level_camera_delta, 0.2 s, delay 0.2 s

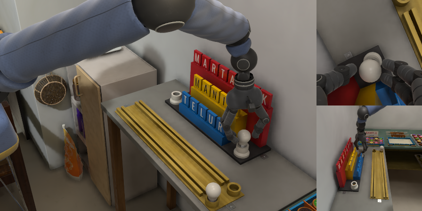R 280 753 990, 12 99 -5, -99 12 -4, 47, tips 0 -36 177, 15 34 178, -15 34 178. Camera 841, 0 54 84, 100 0 0

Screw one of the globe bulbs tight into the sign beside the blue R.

R499500500500409500499t500500500i500500500m500500500
